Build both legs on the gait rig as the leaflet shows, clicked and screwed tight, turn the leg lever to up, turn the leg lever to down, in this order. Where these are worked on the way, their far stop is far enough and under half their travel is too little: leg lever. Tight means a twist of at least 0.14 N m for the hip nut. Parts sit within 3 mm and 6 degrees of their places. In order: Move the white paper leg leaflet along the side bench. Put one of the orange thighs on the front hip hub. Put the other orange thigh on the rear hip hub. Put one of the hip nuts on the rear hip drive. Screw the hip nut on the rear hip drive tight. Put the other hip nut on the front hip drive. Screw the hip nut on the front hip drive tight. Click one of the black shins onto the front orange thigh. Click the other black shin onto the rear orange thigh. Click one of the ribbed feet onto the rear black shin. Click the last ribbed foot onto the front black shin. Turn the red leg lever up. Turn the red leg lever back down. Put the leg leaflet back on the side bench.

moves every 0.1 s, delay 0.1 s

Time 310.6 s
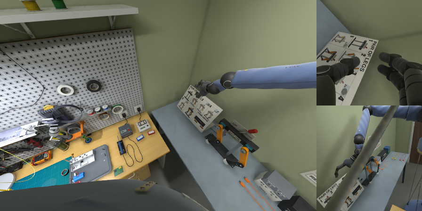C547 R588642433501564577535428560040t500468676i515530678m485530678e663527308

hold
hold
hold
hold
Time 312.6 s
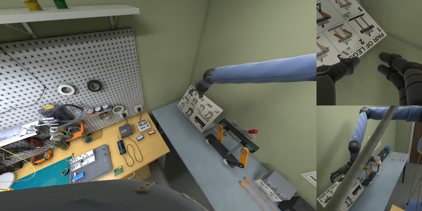C547 R594652444529564572475433570040t500468676i515530678m485530678e644533328

R493507495498493481500e481507515
R494506495497493482500e487513511
R497506494496492482500
R498506494495492482500e487508510
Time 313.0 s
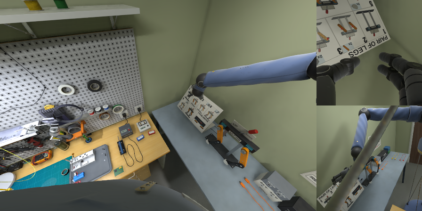C547 R593655442536558573451445568040t500468676i515530678m485530678e639536332

R498505495494492483500e493512505
R500504496493492484500e495511505
R503502497493491484500e498508503
R504502498492491484500e500508500
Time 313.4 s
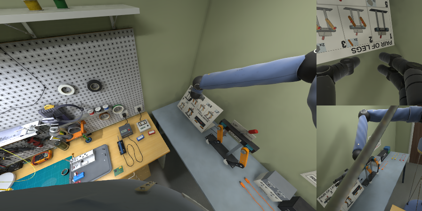C547 R593657441540556573434462565040t500468676i515530678m485530678e636538334

R505502498491491485500e499504501
R507501499491491486500e504505497
R508500500490490487500e507502495
R510500501489490488500
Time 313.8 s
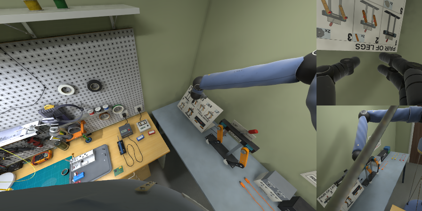C547 R597658441542556571418489557040t500468676i515530678m485530678e638540333

R511498503488489489500e505494497
R511499503488489490500e511500492
R512498503487489491500e509496493
R512498504486489492500e507495494
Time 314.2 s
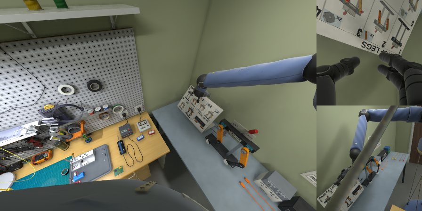C547 R602658442541561568411509545040t500468676i515530678m485530678e640538332

R512497505486488493500e512502492
R512498504485488495500e513503491
R512498504485488497500e507494494
R510497505485488498500e502490497
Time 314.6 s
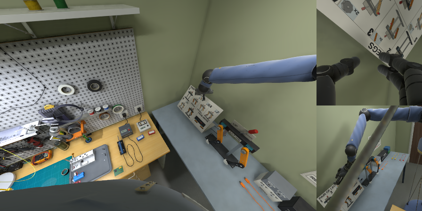C547 R607659444536571560407525526040t500468676i515530678m485530678e643537329

R509497504485488499500
R508496505484489501500
R508497504484489502500
R507498504484489503500
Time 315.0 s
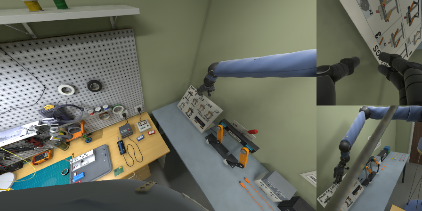C547 R611659446527583548405530503040t500468676i515530678m485530678e644532328

R507498503484489504500
R505498503485489506500
R504498503485489507500e486502511
R504499503485489507500
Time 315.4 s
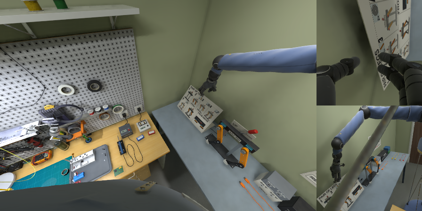C547 R614659447515594532404521481040t500468676i515530678m485530678e642531329

R503498503485489507500
R503500502485490508500
R503500502486490508500
R502500502487491508500e463522525
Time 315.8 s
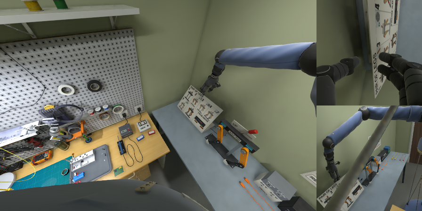C547 R615660448500599512407505464040t500468676i515530678m485530678e634532335

R501498502488491508500e458529527
R500500500490493507500
R499500500493495505500
R498499499496497502500
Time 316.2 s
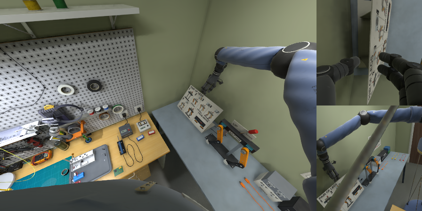C547 R616660448488599495413487453040t500468676i515530678m485530678e618541344

hold
hold
hold
R496509496t500502500i500498500m500498500
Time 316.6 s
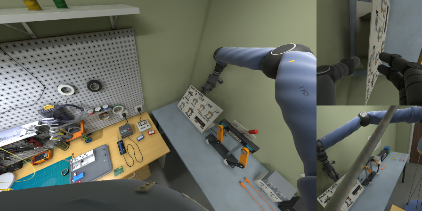C547 R616660449488599493413486452040t500468676i515530678m485530678e615542345

R493519494t500505499i500496499m500496499
R493524493t500508498i500493498m500493498
R494521495t500499500i500501500m500501500
R495519496t500497501i500502501m500502501
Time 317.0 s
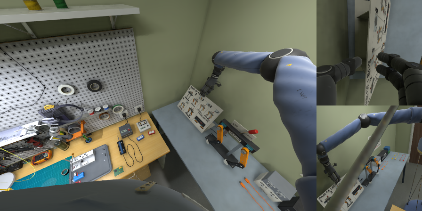C547 R614668447488599493413486452030t500474675i515526677m485526677e616545345

R495518497
R496519497
R496518497
R497510497
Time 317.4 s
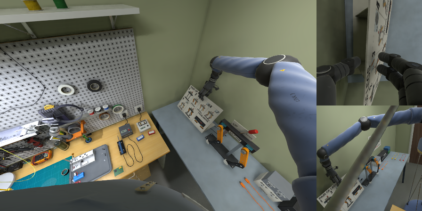C547 R613676447488599493413486452037t500470677i515529678m485529678e615551346

hold
hold
R499498498
Rt500504500i500495500m500495500
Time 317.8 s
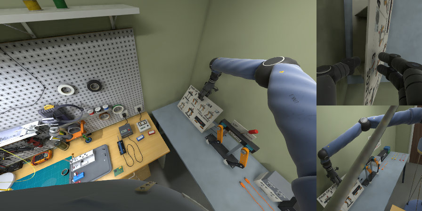C547 R612678446488599493413486452037t500470677i515529678m485529678e616553346

Rt500505500i500494500m500494500
Rt500505500
Rt500505500i500494500m500494500
Rt500505500i500494500m500494500
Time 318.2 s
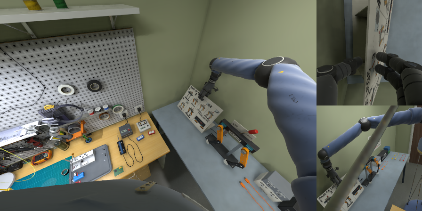C547 R613678446488599493413486452025t500475677i515523678m485523678e616553346

Rt500505500i500494500m500494500
Rt500505500i500494500m500494500
Rt500505500i500494500m500494500
Rt500505500i500494500m500494500
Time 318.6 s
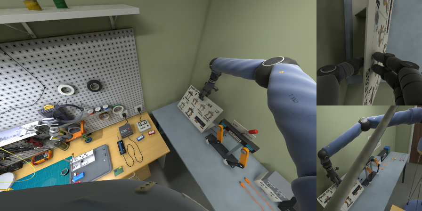C547 R613678446488599493413486452014t500480677i515517678m485517679e616553346

Rt500505500i500494500m500494500
Rt500505500i500499499m500499499
Rt500505500
R498499498t500505500
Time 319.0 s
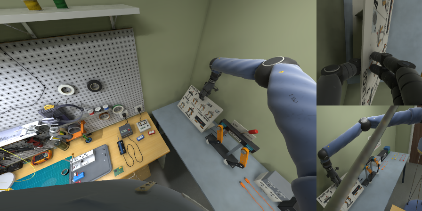C547 R613678446488599493413486452004t500487677i515514678m485513678e616553346

R494496496t500505497i500493498m500494498
R488493493t500515492i500483494m500484494
R485491491t500525485i500475489m500476489
R485490491t500528483i500477489m500477489
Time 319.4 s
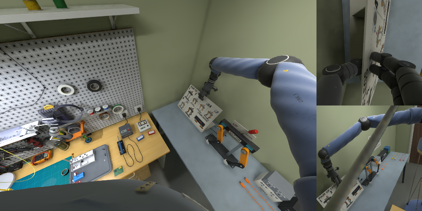C547 R610677445488599493413486452000t500488676i515510677m485510677e617551345

R484490490
R481491490t500527484m500479490
R479492489
R479492488
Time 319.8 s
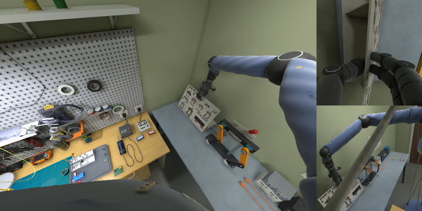C547 R603674441488599493413486452000t500490675i515510677m485509677e622547343

R479492488
R480491489
R481488490
R483483491
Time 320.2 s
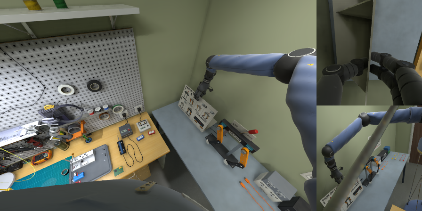C547 R595671437488599494413486452000t500490675i515510677m485509677e625544341

R490478493
R496472497
R498469499
R498472499
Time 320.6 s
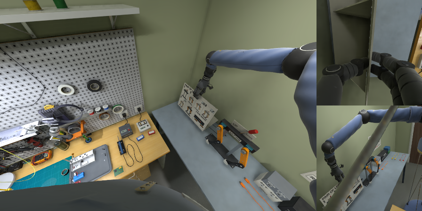C547 R592662435488599494413486452000t500491674i515510677m485509677e628539339

R499482499t500525486i500478489m500478489
R499491499
hold
hold
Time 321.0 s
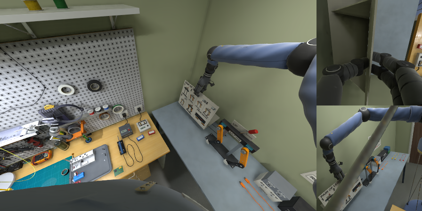C547 R592656435488599493413486452000t500491674i515510677m485509677e628534338

R490498495
R480498489e498499501
R468498479e500498500
R460498472e504501498
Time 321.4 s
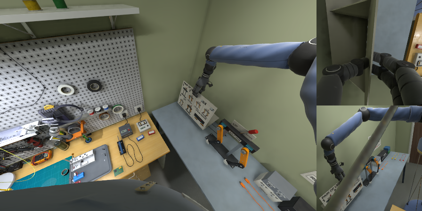C547 R585656431488599493413486452000t500491674i515510677m485509677e629533337

R456499469e504502498
R455499469
R455499470499500500500
R454500469
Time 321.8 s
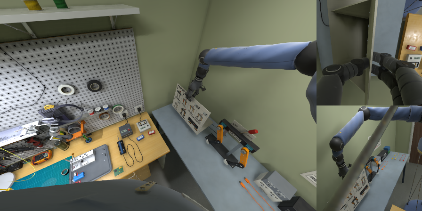C547 R569657420488599494413487452000t500491674i515510677m485509677e632533336

R455500468
R456500466e498504502
R460499462e501503500
R466500458e504503498
